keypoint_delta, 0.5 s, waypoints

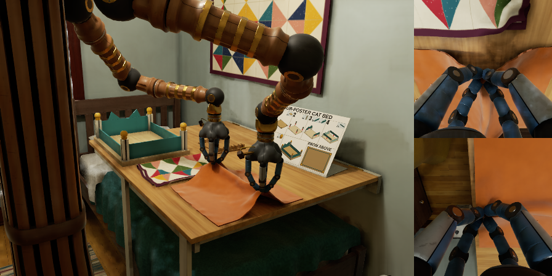R 213 547 1207, 0 100 0, 23 0 97, 5, tips 0 -10 178, 16 -1 179, -1 14 177, -13 -2 180. L 39 546 1483, 1 100 0, 23 0 97, 5, tips 0 10 179, 13 1 179, 0 -15 178, -16 -1 178. Base. Camera 645, 0 29 96, 100 -2 0

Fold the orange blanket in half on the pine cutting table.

R501481500500499504498500495t500524483i463500474m501468477r538501471 L502481500496500496498500505t500474482i465499473m500534475r535501475 B500500500
